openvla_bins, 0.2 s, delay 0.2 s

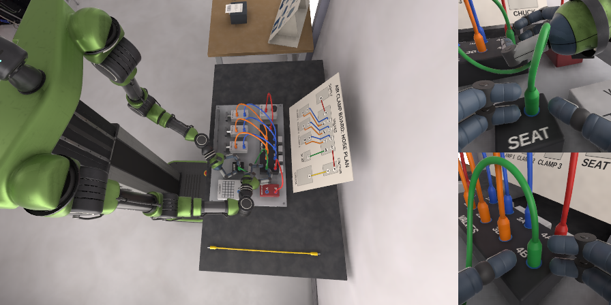R 187 76 1148, 74 -56 39, 68 59 -44, 28, tips 0 -25 130, 12 20 130, -12 20 130. L 49 83 1178, 94 33 6, -32 94 -15, 24, tips 0 21 130, 12 -20 130, -12 -20 131. Base. Camera 2014, -11 -33 -94

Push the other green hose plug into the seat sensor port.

118 151 118 98 143 114 50 128 129 128 128 128 128 128 128 128 112 124 119 125 111 139 49 128 128 128 128 128 128 128 128 128 128 128 128
